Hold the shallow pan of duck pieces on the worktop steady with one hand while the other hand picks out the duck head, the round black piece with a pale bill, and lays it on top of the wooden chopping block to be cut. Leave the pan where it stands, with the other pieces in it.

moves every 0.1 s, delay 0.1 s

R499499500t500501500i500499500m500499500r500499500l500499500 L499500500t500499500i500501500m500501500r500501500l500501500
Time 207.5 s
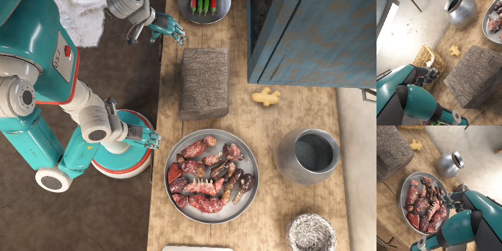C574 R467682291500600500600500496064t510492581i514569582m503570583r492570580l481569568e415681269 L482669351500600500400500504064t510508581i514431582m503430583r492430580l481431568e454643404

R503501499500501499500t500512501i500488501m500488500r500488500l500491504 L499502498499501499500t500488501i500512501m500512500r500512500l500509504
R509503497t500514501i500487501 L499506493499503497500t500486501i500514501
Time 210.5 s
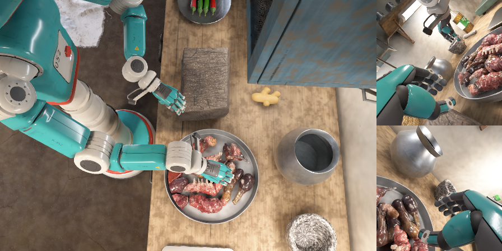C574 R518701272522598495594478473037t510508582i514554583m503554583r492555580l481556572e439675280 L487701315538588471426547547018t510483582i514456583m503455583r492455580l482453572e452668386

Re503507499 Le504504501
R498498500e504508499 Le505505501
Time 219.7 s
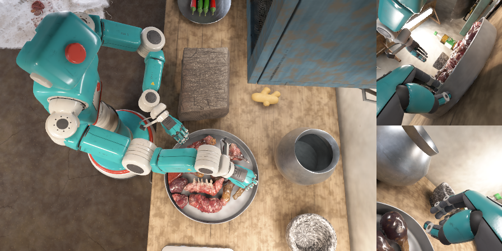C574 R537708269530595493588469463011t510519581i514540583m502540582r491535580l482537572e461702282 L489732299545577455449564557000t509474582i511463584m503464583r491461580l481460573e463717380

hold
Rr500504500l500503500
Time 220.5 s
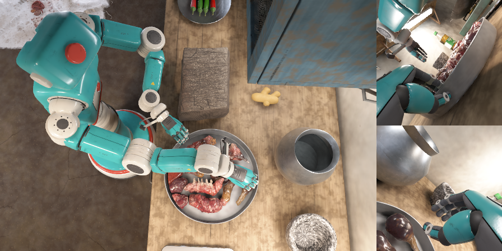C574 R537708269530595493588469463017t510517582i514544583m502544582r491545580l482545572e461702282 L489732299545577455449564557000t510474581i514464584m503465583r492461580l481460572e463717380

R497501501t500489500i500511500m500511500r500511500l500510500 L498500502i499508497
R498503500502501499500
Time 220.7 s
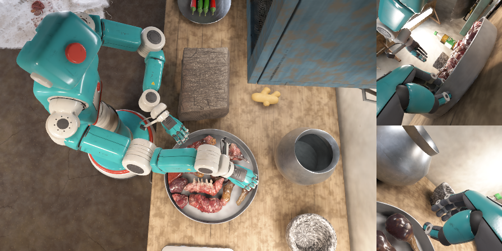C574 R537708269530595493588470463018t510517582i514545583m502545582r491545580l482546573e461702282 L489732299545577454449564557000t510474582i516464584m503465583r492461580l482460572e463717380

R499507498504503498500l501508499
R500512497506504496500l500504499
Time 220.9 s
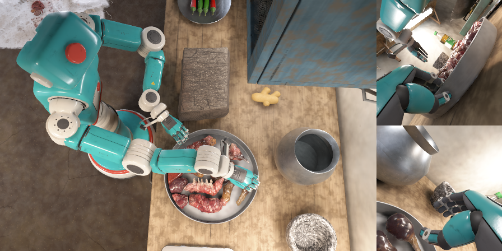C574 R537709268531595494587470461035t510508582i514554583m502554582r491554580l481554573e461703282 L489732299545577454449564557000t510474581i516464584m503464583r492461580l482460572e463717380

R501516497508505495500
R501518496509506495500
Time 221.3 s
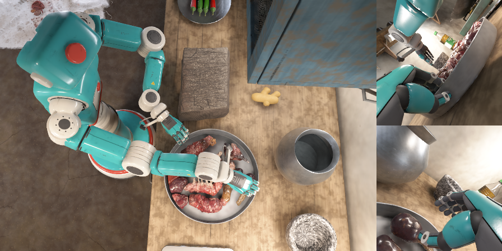C574 R539717266537593503581469451039t510506582i514555583m502555582r491555580l481557572e460706282 L489732299545577454449564557000t510474581i516464584m503464583r492461580l482460572e463717380

R500514497507505496500
R499509499505504497500
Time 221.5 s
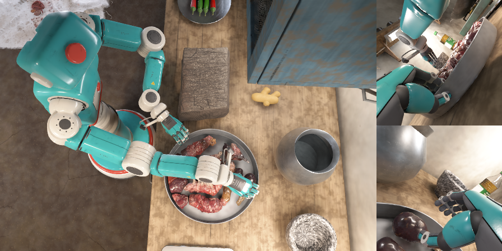C574 R540720265540591507578469446039t510506582i514555583m502555582r491555580l481557572e460708282 L489732299545577454449564557000t510474581i516464584m503464583r492461580l482460572e463717380

R498505500503502498500
hold
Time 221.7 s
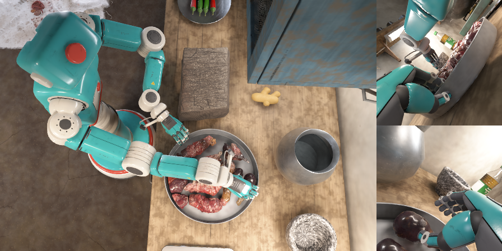C574 R540722265542590509576470443039t510506582i514555583m502555582r491555580l481557572e460709282 L489732299545577454449564557000t510474581i516464584m503464583r492461580l482460572e463717380

hold
hold
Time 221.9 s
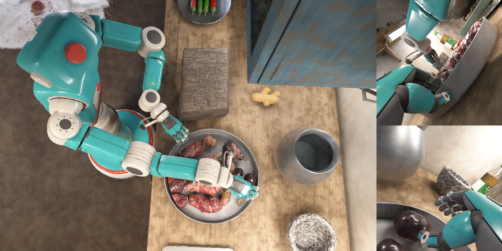C574 R540722265543590509576470442039t510506582i514555583m502555582r491555580l481557572e459709282 L489732299545577454449564557000t510474581i516463584m503464583r492461580l482460572e463717380

hold
hold
Li498509497m500504498r500502499
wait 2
R497502502
R497505502
R497508502 Li498511496r500501500l499504499
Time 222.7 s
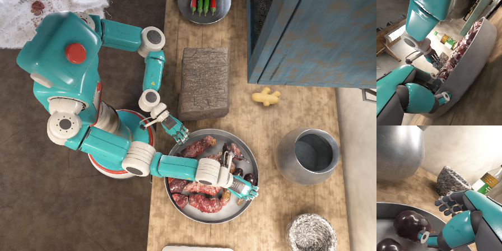C574 R540723265543590509576470442039t510506582i514555583m502555582r491555580l481557572e459709282 L489732299545577454449564557001t510474581i516463584m503464583r492461580l482460572e463717380

R497510501
R497510501
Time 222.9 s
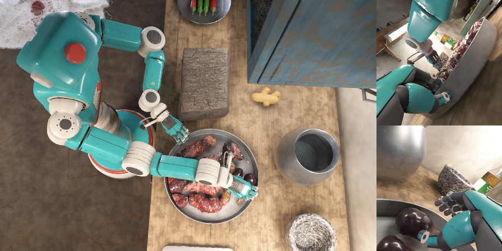C574 R540725265542590509576470442039t510506582i514555583m502555582r491555580l481557572e459710282 L489732299545577454449564557001t510474581i516463584m503464583r492461580l482460572e463717380

R497509502
R497508502
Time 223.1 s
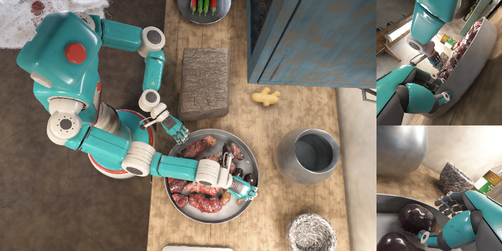C574 R541727265543590509576470442039t510506582i514555583m502555582r491555580l481557572e459710282 L489732299545577454449564557000t510474581i516463584m503464583r492461580l482460572e463717380

R497507502
R496505501 Lt502488495r500502499
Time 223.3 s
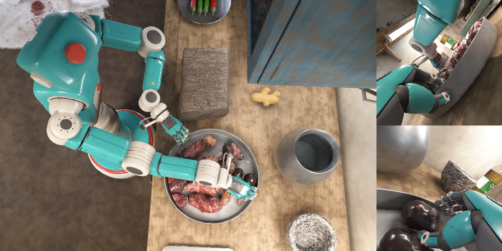C574 R541729265542590509576470442039t510506582i514555583m502555582r491555580l481557572e459711282 L489732299545577454449564557000t510474581i516463584m503464583r492461580l482460572e463717380

R496503501
hold
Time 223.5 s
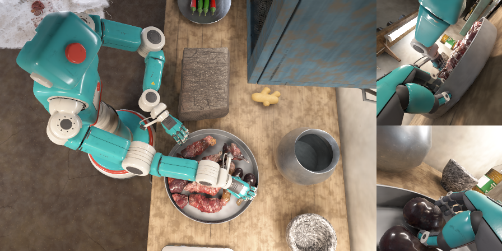C574 R541731265543590509576470442039t511506582i514555583m502555582r491555580l481557572e459711282 L489732299545577454449564557000t510474581i516463584m503464583r492461580l482460572e463717380

R497500502
Rt499507500i499494500m500495500r500494500l500493500
Rt499503500i500497500m500497500
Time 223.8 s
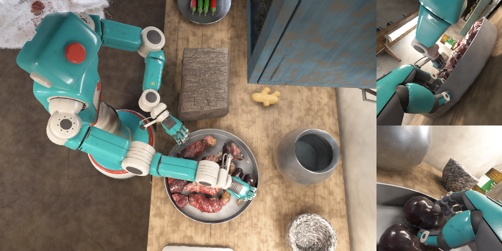C574 R541731265542590509576470442039t511507582i514555583m502555582r491555580l481557572e459711282 L489732299545577454449564557000t510474581i516463584m503464583r492461580l482460572e463717380

Rt499508499i500496499m500499500r500495500
Rt500514498i500493499m501498500r500496500l500497500
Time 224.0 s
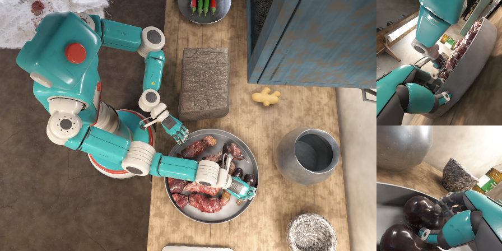C574 R541731265542590509576470442033t510509582i514553583m502552582r491551580l481552572e459711282 L489732299545577454449564557000t510474581i516463584m503464583r492461580l482460572e463717380

Rt501516497i500492499m501497500
R497496502i499492499m500496499l500498500
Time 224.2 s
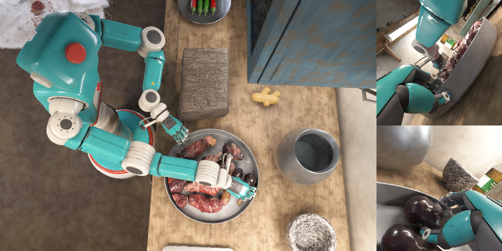C574 R541731265542590509576470442030t510512582i514552582m502553582r491549580l481550572e459711282 L489732299545577454449564557000t510474581i516463584m503464583r492461580l482460572e463717380

R497493502t501512497i499492499m500496499r500497500l500498500
R497486502t501512497i499492499m500495499l500498500
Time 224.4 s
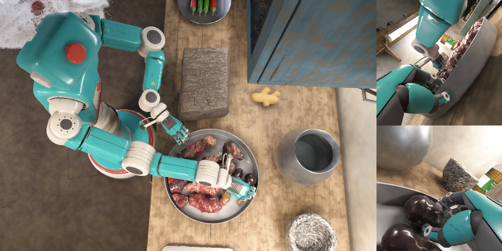C574 R541731265542590509576470442026t510515581i514551582m503552582r491548580l481549572e459711282 L489732299545577454449564557000t510474581i516463584m503464583r492461580l482460572e463717380

R496479502i500492499l500498500
R495472503t501512497i500492499r500497500l501498500
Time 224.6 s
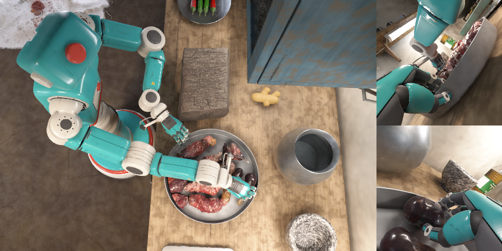C574 R541729265542590509576470442025t510516581i513550582m502550582r491547580l481548572e459711282 L489732299545577454449564557000t510474581i516463584m503464583r492461580l482460572e463717380

R495467506t501513497i500492499m500496500
R494464511
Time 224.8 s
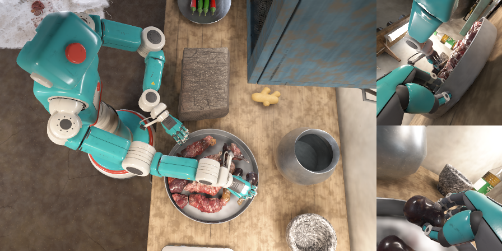C574 R540723265543590509576470442024t510516581i514549583m502550582r491546580l481547572e459709282 L489732299545577454449564557000t510474581i516463584m503464583r492461580l482460572e463717380

R492465514i500491498m500496499r501497500l500499500 Li497512495r501502499
R492473513t501513496m500495499l500498500
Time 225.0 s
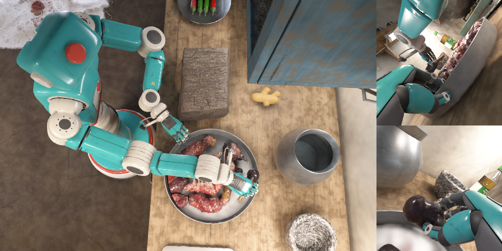C574 R540716267543590509576470442023t511517582i514549583m502549583r491546581l482546572e460707282 L489732299545577454449564557000t510474581i516463584m503464583r492461580l482460572e463717380

R494482509i500491498
R496491506 Li501509497l500503499
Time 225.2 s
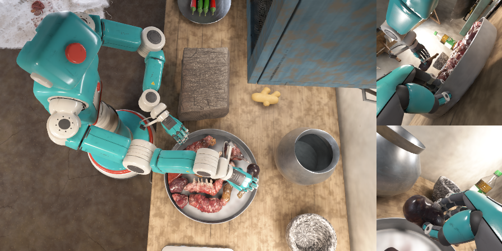C574 R539710270543590509576470442022t511517582i514548583m502549582r492545581l482545572e461706283 L489732299545577454449564557000t510474581i513464583m503464583r492461579l481460572e463717380

R497497503
Rr500497499l500499500
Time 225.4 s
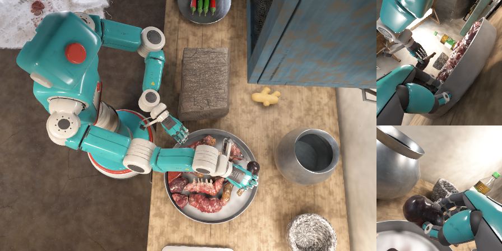C574 R538707271543590509576470442021t511517582i514548583m502548583r492545581l482544572e461706283 L489732299545577454449564557000t510474581i513464583m503464583r493461579l481460572e463717380

R498499501t500513496i500491498 Li498511496
hold
Rm501496499
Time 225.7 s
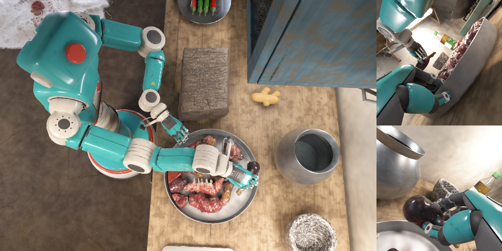C574 R538707271543590509576470442021t511517582i514548583m502548583r492544581l482543572e461705283 L489732299545577454449564557000t510474581i514463584m503464583r493461579l482460572e463717380

hold
Rt500514496
Rm500496499
R498500501
Ri499491498l500499500
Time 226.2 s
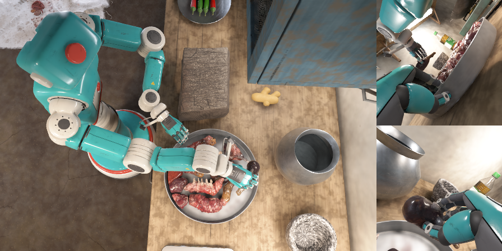C574 R538708271543590509576470442020t511517582i514547583m503547583r492544580l482543572e461705283 L489732299545577454449564557000t510474581i512463584m503464583r493461579l481460572e463717380

Rr500497500
hold
Rm500496499
hold
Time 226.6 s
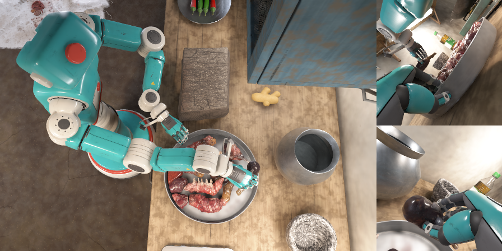C574 R538708271543590509576470442020t511517582i514547583m503547583r491543581l482542572e461705283 L489732299545577454449564557000t510474581i512463584m503464583r493461579l481460572e463717380

R497497504500499500500
R495495507499496500500
R492491513499492501500
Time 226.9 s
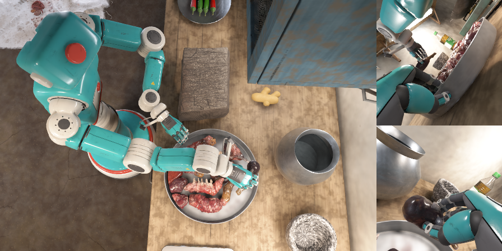C574 R538708271542590510576470443020t511517582i514547583m502547583r491543581l482542572e461705283 L489732299545577454449564557000t510474581i512463584m503464583r493461579l481460572e463717380

R490487519499487502500
R488486525499483502500
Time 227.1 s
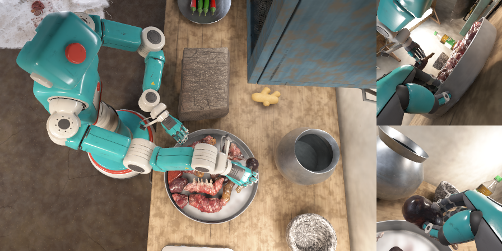C574 R537706273541590511580470447020t511517582i514547583m502547583r491543581l482542572e461706283 L489732299545577454449564557000t510474581i512463584m503464583r493461579l481460572e463717380

R487488528500482502500
R486492530500482503500
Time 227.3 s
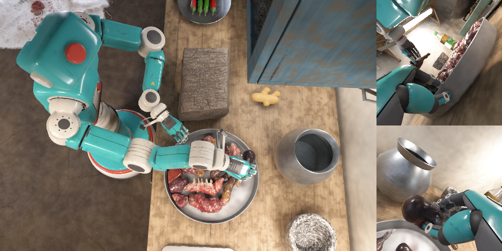C574 R535703278538591515586471458020t511517582i514547583m502547583r491543581l482542572e461706284 L489732299545577454449564557000t510474581i512463584m503464583r493461579l481460572e463717380

R485495531499481503500
R485498531499481502500
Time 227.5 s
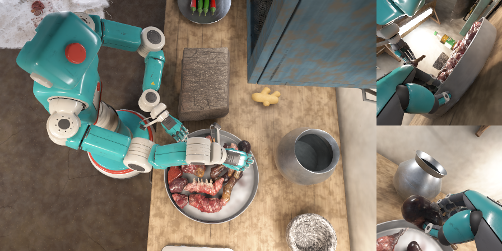C574 R532701285534592520591473470019t511517582i514547583m502547582r491543581l482542572e461706284 L489732299545577454449564557000t510474581i512463584m503464583r493461579l481460572e463717380

R486499531499481502500
R486499532499481503500e501499503
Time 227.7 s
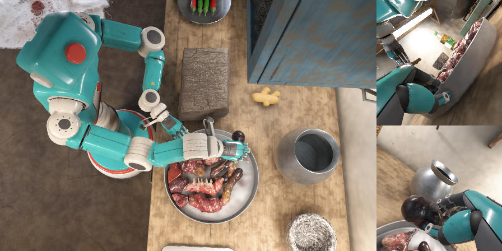C574 R529701291529593524595474483019t511517582i514547583m502547582r491543581l482542572e461708285 L489732299545577454449564557000t510474581i512463584m503464583r493461579l481460572e463717380

R486499532499481503500
R485499531500482503500
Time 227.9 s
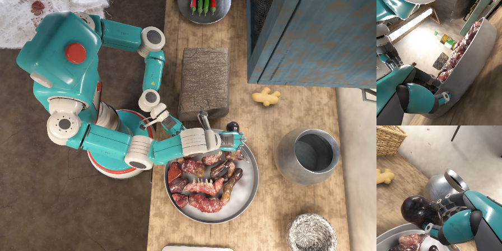C574 R527701298523593527597476498019t511518582i514547583m502547582r491543581l482542572e461708286 L489732299545577454449564557000t510474581i512463584m503464583r493461579l481460572e463717380

R486500531500482503500e502498504
R486499532499481502500e502495501
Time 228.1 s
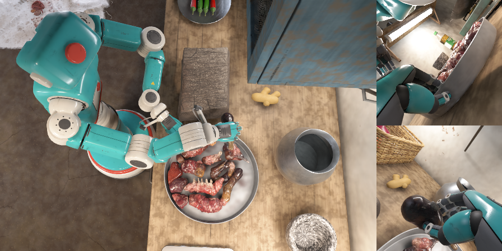C574 R524701305517594529597479511019t511518582i514547583m502547582r491543581l482542572e461708287 L489732299545577454449564557000t510474581i512463584m503464583r493461579l481460572e463717380

R486499532499481502500e502494502
R486499532499482503500e503492505
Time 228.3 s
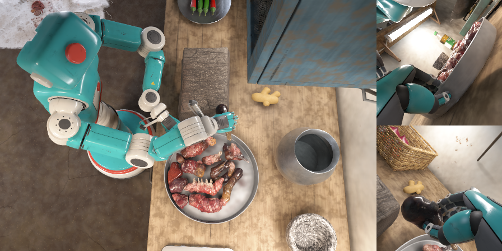C574 R521701311512594531595480525019t511518582i514547583m502547582r491543581l482542572e462707287 L489732299545577454449564557000t510474581i512463584m503464583r493461579l481460572e463717380

R486500531499482503500e503491504
R485500532500481503500e503490504
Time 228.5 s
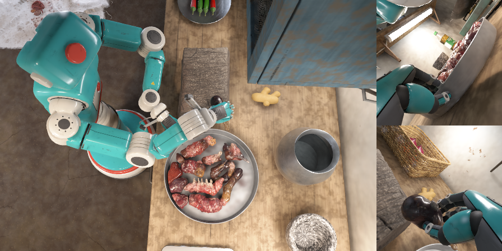C574 R518701318505595531591483538019t511518582i514547583m502547582r491543581l482542572e462706288 L489732299545577454449564557000t510474581i512463584m503464583r493461579l481460572e463717380

R486499532500481502500e504488505 Lt501489496i501512496m500504499r499502499l499502500
R486501531499481502500m500496499e504490510
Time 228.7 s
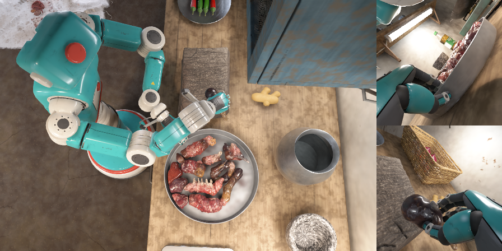C574 R515702325499595531585485550019t511518582i514547583m502547582r491543581l482542572e463704289 L489732299545577454449564557000t510474581i512463584m503464583r493461579l481460572e463717380

R486505530499482503500e504494515
R487509528499483503500i500491498 Lt501488495i498511496m500503498l499503500
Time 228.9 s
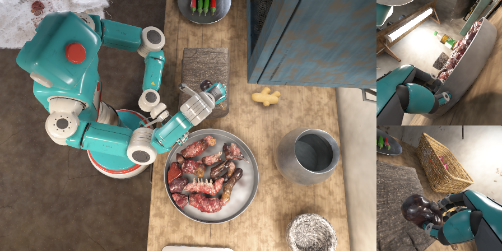C574 R512702331493595530577486562019t511518582i514547583m502546582r491543581l482542572e463702290 L489732299545577454449564557001t510474582i516462584m502464584r492461579l481460572e463717380

R489513525500484502500t500514496
R491514518500488501500
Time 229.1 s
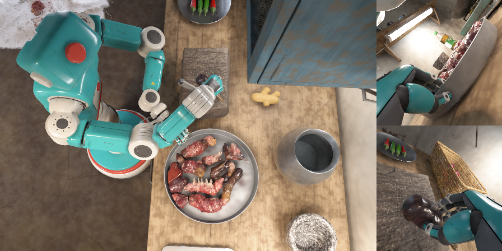C574 R510704337487595528569489572019t511518582i514547583m502546583r491542581l482542572e464702294 L489732299545577454449564557001t510475582i516462584m502465584r492461579l481460572e463717380

R494512511500493501500l500499500 Ll500504499
R496509505m501496499r500498499
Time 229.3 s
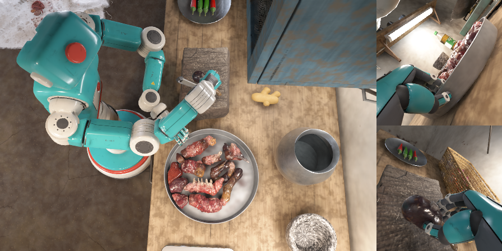C574 R508707341483595527562489578019t511518582i514546583m502546583r491542581l482542572e464703296 L489732299545577454449564557002t510475582i516462584m502465583r492462579l481461573e463717380

R498506502
R498503501
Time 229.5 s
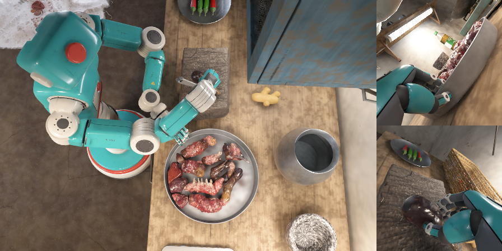C574 R507709343482595526560489580019t511518582i514546583m502546583r491542581l482541572e464704297 L489732299545577455449564557002t510475582i516462584m502465583r492462579l481461573e463717379

hold
hold
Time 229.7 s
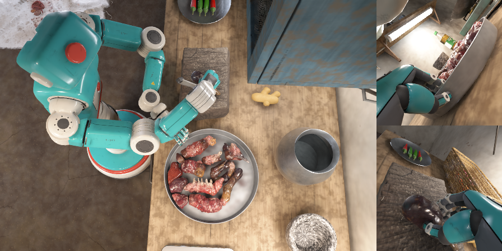C574 R508710343482595526560489579019t511518582i514546583m503546583r491542581l482541572e464705297 L489732299545577455449564557002t510475582i516462584m502465583r492462579l481461573e463716380

hold
Rt500508498i500496499m500499500r500502500l500504501
Rt499496500i500504500m500506500r500510500l500510501
Rt499488500i500510500m500510500r501511500l500515500
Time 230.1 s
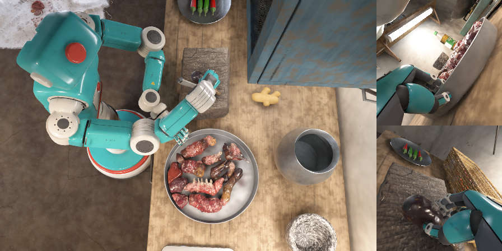C574 R507710343482595526560489579021t511517582i514547583m503547583r491544581l482544573e464705297 L489732299545577455449564557002t510475582i516462584m502465583r492462579l481461573e463716380

Rt499488500i500509500m500509500r501511500
Rt500491500r500507500
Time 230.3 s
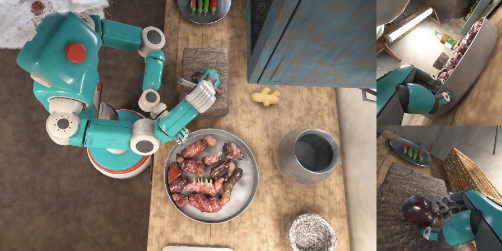C574 R507710343482595526560489579034t510510582i514554583m503554583r492552581l482554573e464705297 L489732299545577455449564557002t510475582i516462584m502465583r492462579l481461573e463716380

Rt500496500i500502500m500502500l500503499 Li497512495m500502499l501504499
Rt500499500
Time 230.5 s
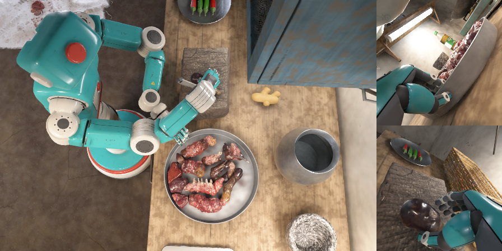C574 R507710343482595526560489579044t510504582i514557583m503557583r492557581l482557572e464705297 L489732299545577455449564557002t510475582i515462584m502465583r492462579l481461573e463716380

R498499501t500495500i500506500m500506500r500507500l500505499 Lt501491497i499510497r500501500l501503499
R498496501t500495500 Lt501497499i502504499m500501500l500501500
R498491501 Lt501501500i502499500m500499500r500499500l500498500
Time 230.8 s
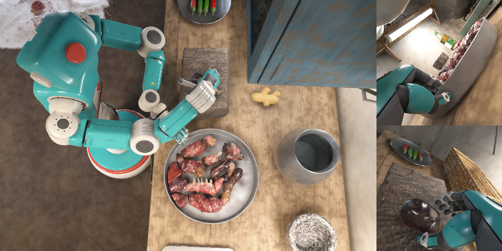C574 R507710343482595526560489579046t510503582i514559583m503559583r491559581l482559572e464705297 L489732299545577455449564557002t509475582i513462584m502465583r491462579l481461573e463717380

R498485500l500502499 Lt500503500i501497500m500497500r500497500l500496500
R496479499 Lt500505500i500496500m500495500r500495500
